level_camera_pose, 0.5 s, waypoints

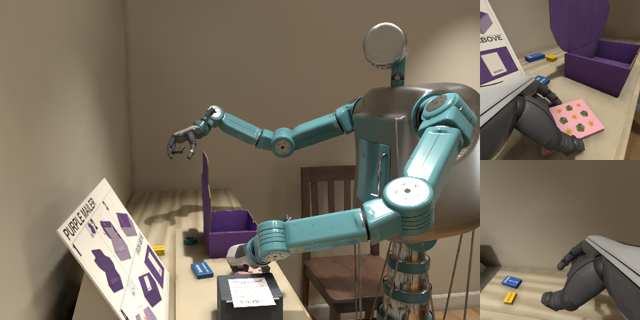R -207 192 1414, -2 71 -70, -100 0 2, 30, tips 15 16 124, 15 78 125, 6 44 74. L 24 431 994, 24 76 60, 92 0 -38, 46, tips 18 -5 125, 16 -88 126, 6 -43 70. Base. Camera 456, 0 15 99, 100 0 0
R448548604498571430400500502030t500500500i500500500m500500500 L506608499524576560592500462046t500500500i500500500m500500500 B500500500

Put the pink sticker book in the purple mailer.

R448548604498571430400500502031m500500501 L506609499525577559592500462030t498489499i500511500m500499494
